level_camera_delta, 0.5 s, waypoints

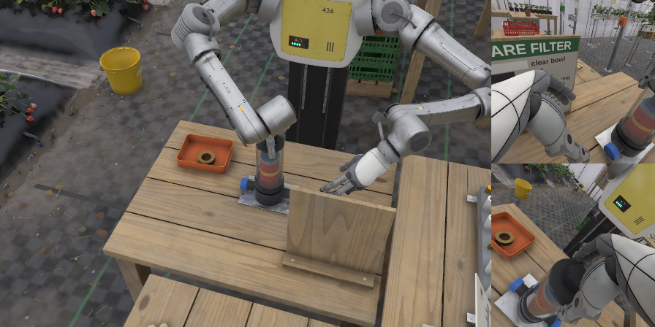R 48 955 964, 0 100 0, 8 0 100, 73, tips 11 5 134, 26 95 135, 7 94 135, -11 47 60. L 218 983 854, -55 76 34, 53 0 85, 85, tips 10 0 134, 25 -101 136, 7 -101 135, -11 -44 71. Base. Camera 1186, -2 73 68, 100 2 0

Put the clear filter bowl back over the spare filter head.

R497500499500618499485t502523499i499487500m500488499r500500500 L499500500500500500501t500500500i500500500m500500500r500500500 B500500500
